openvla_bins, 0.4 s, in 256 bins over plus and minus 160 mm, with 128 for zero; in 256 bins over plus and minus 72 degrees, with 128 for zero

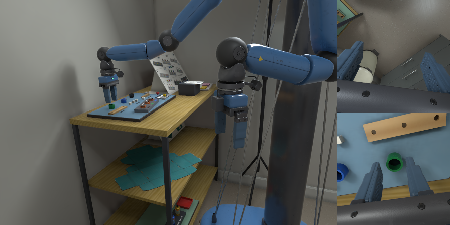R -294 -66 1174, 7 95 29, -40 30 -87, 39. L 167 64 636, 5 95 30, 24 28 -93, 94. Base. Camera 1200, -5 -95 -30

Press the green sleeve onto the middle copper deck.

125 130 129 128 125 128 107 128 128 128 128 128 128 255 128 128 128
